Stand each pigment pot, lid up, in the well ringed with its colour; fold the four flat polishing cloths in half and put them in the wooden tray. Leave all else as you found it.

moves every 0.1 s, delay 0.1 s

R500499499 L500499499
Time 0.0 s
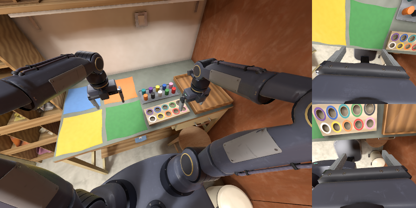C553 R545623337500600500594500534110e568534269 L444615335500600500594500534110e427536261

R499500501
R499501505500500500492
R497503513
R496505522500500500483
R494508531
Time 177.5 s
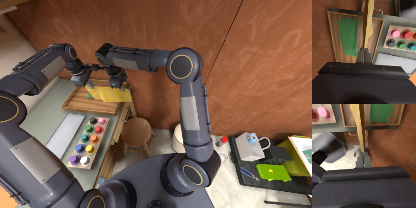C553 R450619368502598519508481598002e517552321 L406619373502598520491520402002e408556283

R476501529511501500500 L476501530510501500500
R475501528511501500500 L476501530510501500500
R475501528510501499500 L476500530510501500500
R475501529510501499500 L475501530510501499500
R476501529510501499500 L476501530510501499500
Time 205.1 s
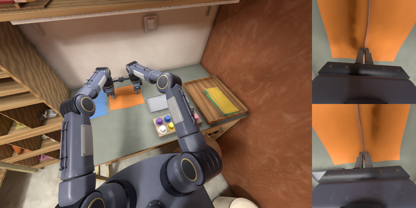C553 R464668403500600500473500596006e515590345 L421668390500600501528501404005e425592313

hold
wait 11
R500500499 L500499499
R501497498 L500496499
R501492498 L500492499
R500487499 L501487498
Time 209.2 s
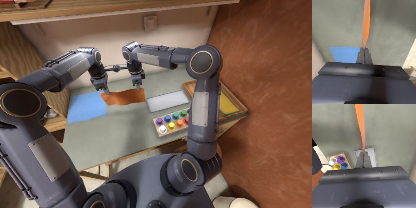C553 R475624369500600501482499598002e538551324 L431624361500600501518501402002e421550284

R507488477500503500500 L507488482499503500500
R506491482499503500500 L505491486
R505493487 L504493489500502500500
R503495491 L503495492
R502496493 L502497495
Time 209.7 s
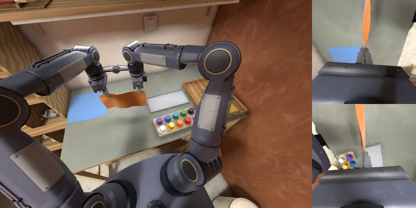C553 R478619358500600500487500599002e543545317 L434618352500600501513501401002e421544276

R501498496500501500500 L501498497
hold
hold
hold
hold
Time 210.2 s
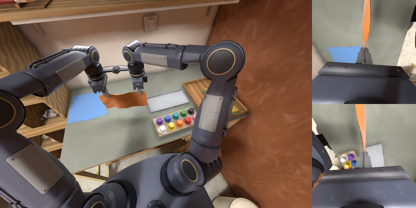C553 R478618357500600500488500599002e544544316 L434618352500600501513501401002e421544275

hold
hold
B499500497
B497500488
R501499499501500500500 B494499473
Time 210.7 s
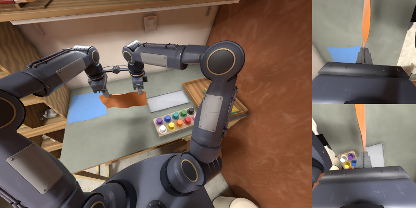C553 R478618357500600500488500599002e545544316 L434618352500600501513501401002e421544276

L501499499500501500500 B490499459
B487499446
B484499437
B483499430
B482499424
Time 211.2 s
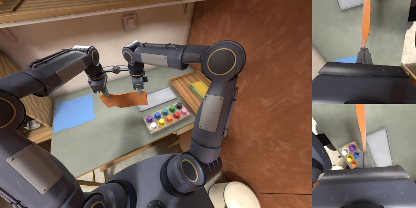C553 R478618357500600501488499599002e544544316 L434618352500600500513500401002e421544275

B481499420
B481499423
B482499425
B484500433
B486499443
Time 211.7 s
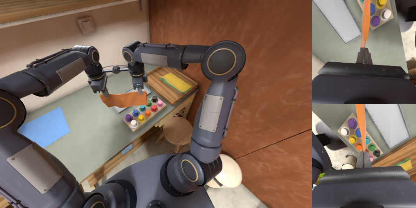C553 R478618357499600501488499599002e545544314 L434618352500600500513500401002e422544277

B489499452
B492499467
B495500480
B499500490
B502500488
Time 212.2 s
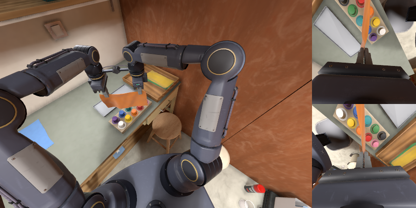C553 R478618357499600500488499599002e544544316 L434618352500600500513500401002e421544276

B504500476
B506499461
B508499448
L501499499 B509498438
B510498430
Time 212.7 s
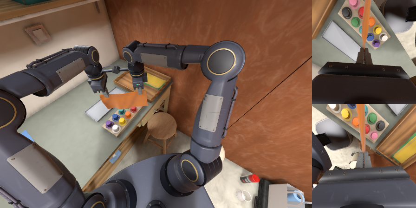C553 R478618357500600501488499599002e546544315 L434618352500600500513500401002e422544278

B511498425
B511498422
B511498424
B511498427
B510498434
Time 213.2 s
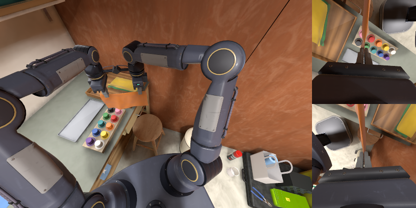C553 R478618357500600500488499599002e544544316 L434618352500600500513500401002e421544275

B508498442
B507499453
B505500466
B503500481
hold
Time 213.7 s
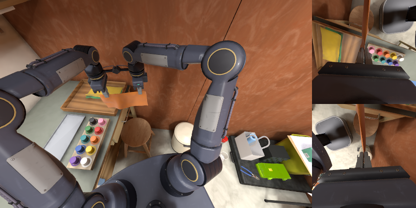C553 R478618357499600500488500599002e544544316 L434618352500600500513500401002e421544276

hold
hold
hold
hold
hold
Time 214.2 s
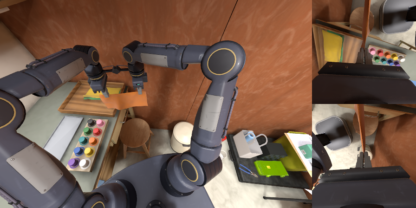C553 R478618357500600501488499599002e544544316 L434618352500600500513500401002e421544275

hold
hold
hold
hold
hold
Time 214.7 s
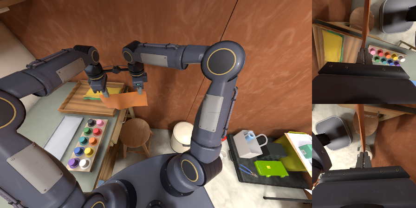C553 R478618357500600501488499599002e544544316 L434618352500600500513500401002e421544276

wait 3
R499499499 L499499500
R496499500 L496499501
R493500502501501500500 L492500503501501500500
R489500504502502500500 L489500505502502500500
R485500505503502500500 L485500507502502500500
R481500506503502500500 L481500509503502500500
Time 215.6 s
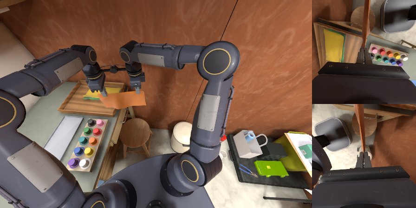C553 R474618359500600503490497599002e540545318 L429618354500600502511502401002e419545276

R477500508503502500500 L477500512503502500500
R474500510503503500500 L474500514504503500500
R471500511504503501500 L471501516504503501500
R468501511505504501500 L468501517505503501500
R468500512505504500500 L468500517505504500500
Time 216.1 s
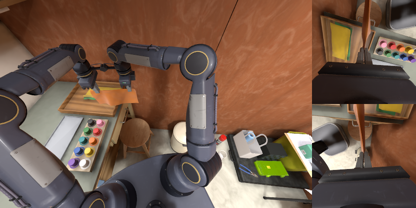C553 R462619364500600508494492600002e531549321 L417619361500600508507508401002e416548278

R467500512504504500500 L467500517505504500500
R467500512504503500500 L467500518504504500500
R467501512505503501500 L468501518504503501500
R467501512505503501500 L468501517505503501500
R468500512505504500500 L468500517505503500500
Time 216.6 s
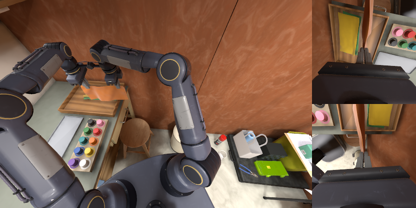C553 R443619371500599516501484599002e511557324 L399619371500599516500516401002e409556284

R468500512505504500500 L467500517505504500500
R468501512505504500500 L468501518504504500500
R469501513505503501500 L469501518505504501500
R470502513505503501500 L470502518505503501500
R474505515506503500500 L473504518506503500500
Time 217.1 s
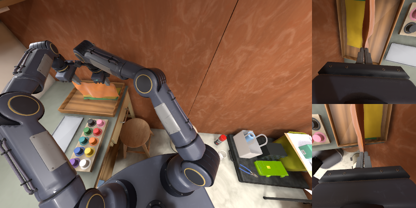C553 R426620378502597523507477597002e491571323 L382620381502597524493524403002e405568292

R478508515507503500500 L478508519507502500500
R485512516508502500500 L484512519508502500500
R491514516509502500500 L490514519509501500500
R496515516509501500500 L495515517508501500500
R499514515508501499500 L498515515508501500500
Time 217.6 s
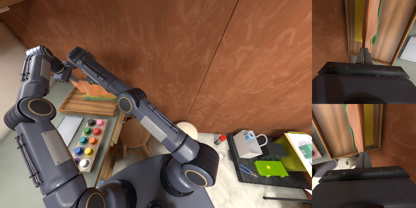C553 R418627387503593536510464593002e477590319 L374627391504593536490536407002e402579298

R502513513507500499500e504500505 L501513512507500500500
R502511509505500500500 L502510509506500499500
R503506505504500500500 L503506505504500499500
R503504502 L502504503502500500500
R502502501
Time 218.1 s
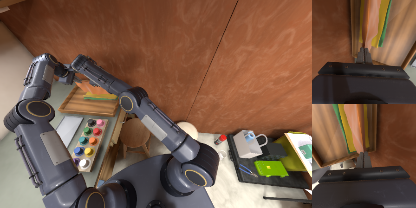C553 R418632391505590544510456589002e479588320 L374632396505590544491544411002e400580297

L501500500
hold
hold
hold
hold
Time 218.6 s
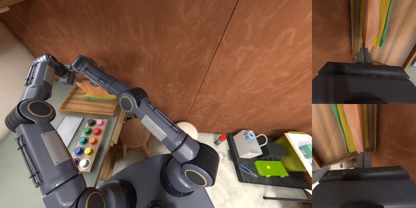C553 R418632392505590544510456589002e479589321 L373632396504590544490544411002e400581297

hold
L503498499
hold
hold
hold
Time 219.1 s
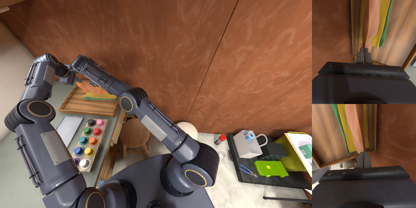C553 R418632392505590544510456589002e479589321 L374632396504590544490544411002e400580297

hold
hold
hold
hold
hold
hold
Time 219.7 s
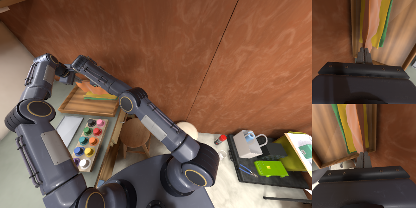C553 R418632392505590544510456589002e479589321 L374632396504590544490544411002e400580297

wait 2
R503501498 L501500498
R503502497 L501502498
R502505496 L501505496
R501507495 L501507495
R502509492 L500509492
R502509490 L500509491
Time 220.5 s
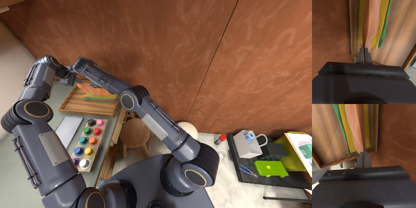C553 R418635390505590544510456589002e481585321 L374635395504590544490544411002e398579295

R501508489 L501508489500500500500
R501508488499500501500 L500508488499500500500
R500508488 L500507488
R501508488499500500500 L500508488499500500500
R500508488499500500500 L500508487
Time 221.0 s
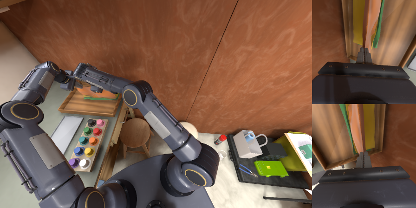C553 R417640385504590543510457590002e484580321 L373640390505590543490543410002e395575290

R500508488 L500508487499500500500
R501509488499500500500 L500508488
R501508488499500500500 L500508489499500501500
R501508489 L500508489
R500508490499500500500 L500507490
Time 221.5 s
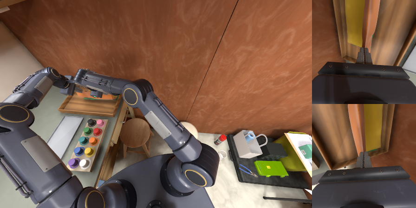C553 R417645379504591541510458590002e484578321 L373645384504591541490541410002e394572286

R500508490 L500508490499500500500
R500508490 L501508491
R501508491 L501508490
R501508491499500501500 L500508490
R500508491 L500508491
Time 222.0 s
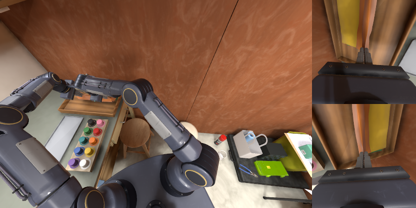C553 R416649375504591541510459591002e484577320 L372649379504591540490540409002e392571284

R500508491 L500508492499500500500
R501508491 L501507492
R501508491 L501508491
R500508491499500500500 L500507491
R500508491 L500508492
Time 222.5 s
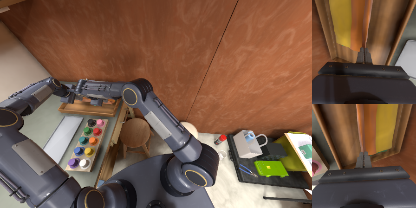C553 R416654371504592540510460591002e484577319 L372653375504592539490540409002e391570282

R500509491 L500508492499500500500
R501508492 L501508492
R501508492 L501508491
R501508492499500500500 L500508491
R500508492 L500507492
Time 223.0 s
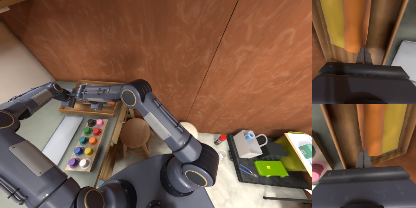C553 R415658367504592539510461592002e483577319 L371658371504592538491539408002e389570280

R500507492 L500506493499500501500
R501505494 L501504494
R501502496 L501502496
R501500498
hold
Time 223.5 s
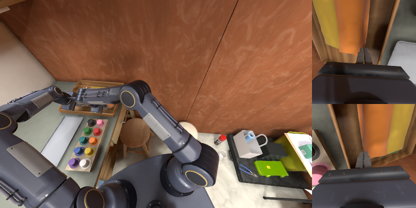C553 R415662364504592538510462592002e482578318 L371662368503593538490538408002e389570279

hold
hold
hold
hold
R502499500 L501499500
hold
hold
R502499500
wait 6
R502499499500500500515 L500499500500500500515
hold
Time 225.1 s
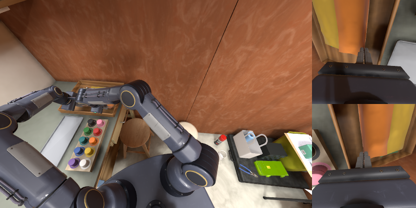C553 R415662364504592538510462592002e482578318 L371662368504593537490538408002e389570280

L501499499
hold
hold
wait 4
R501498498 L501497498
R501495497 L501495497
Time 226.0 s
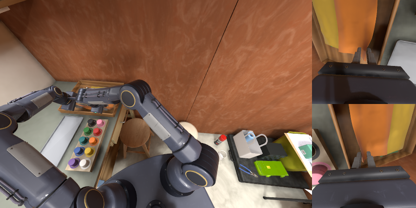C553 R416662364504592538510462592017e482578318 L371662368504593538490538408017e389570279

R501493495 L501493495
R500492494 L501492494
R500491493 L501490494
R501488493499500501500 L501488494499500500500
R501484494497500501500 L501484493497500500500
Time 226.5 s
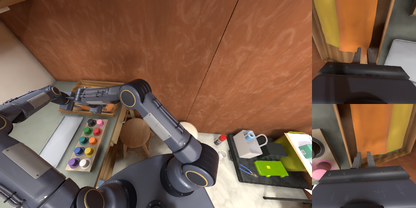C553 R415658361504592538510462592017e483575317 L371658366504593538490538408017e389567277

R501479494494500501500 L501479493495500501500
R501475494492500501500 L500474494493500501500
R503473495491500501500 L502473495491500501500
R507472495490499501500 L507472494490499501500
R513474495490498500500 L514473493490498501500
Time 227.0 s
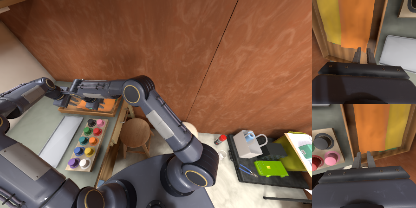C553 R416647358502596526510474596017e488571319 L371647363502596527490527404017e394563277

R524478497491497500500 L525478491491497501500
R533485497492495500500 L534485490492496500500
R539490499493495500500e538483515 L541490490493495500500
R540492498494494500500 L542492490493494500500
R539494499494494500500 L541493490494494500500
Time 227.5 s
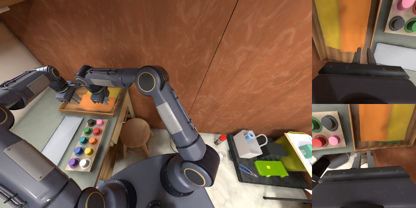C553 R430638357500599512503488599017e504562325 L386638358500599512497512401017e402556278

R537493499494495500500 L539493491494494500500
R534494499495496500500 L536493491495495500500
R530494499496496500500 L531494493495496500500
R524496499496497500500 L524495494496497500500
R518496499497497500500 L519497496497498500500
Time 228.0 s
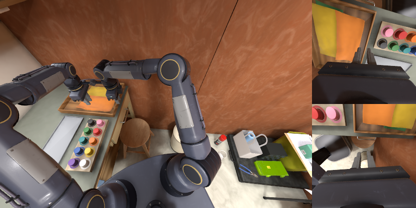C553 R447636357499600503495497600017e518557327 L403635354500600503506503400017e409551279

R512498499 L513498496
R508498499499499500500 L509498497499499500500
R504499499
hold
hold
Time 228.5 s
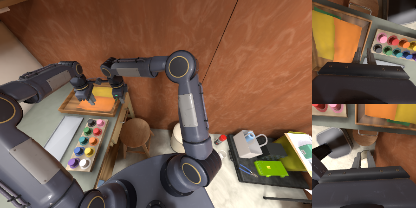C553 R451635357499600500492499600017e521556327 L408635353499600500508500400017e411551279

hold
L501499499
hold
hold
R500500499
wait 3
B499500503
B497500513
B495500527
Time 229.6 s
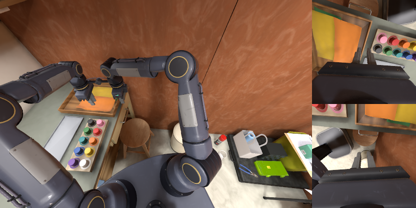C553 R451635357499600500492500600017e521556326 L408635353500600500508500400017e410551278

B492500542
B490499555
B487499565
B486499571
B485499576
